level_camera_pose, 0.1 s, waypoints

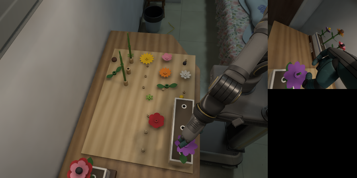R 132 623 187, 2 100 3, -78 3 -62, 13, tips 14 21 90, 14 58 92, 6 37 62. Base. Camera 878, -6 85 53, 100 7 0
R533656297502600503422503438013t500500500i500500500m500500500 B500500500

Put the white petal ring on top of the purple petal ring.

R533653297502600503422504438014
